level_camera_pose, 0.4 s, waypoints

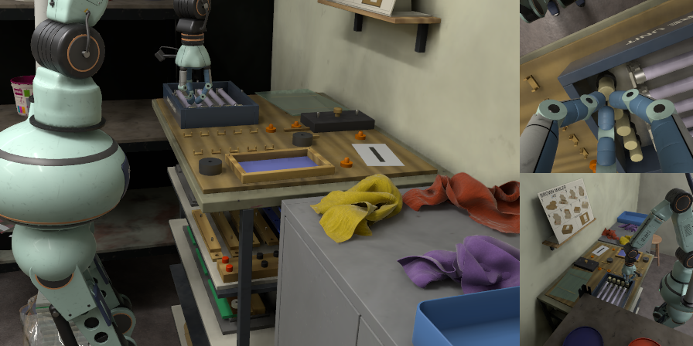R -170 409 1572, 0 100 0, 57 0 82, 6, tips 0 -10 147, 10 6 147, -10 6 147. Base. Camera 495, 1 37 93, 100 -3 0
R458602643500600500557500582006t500500500i500500500m500500500 B500500500

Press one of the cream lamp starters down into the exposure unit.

R458604643500600500557500582000t500505500i493496500m506496500
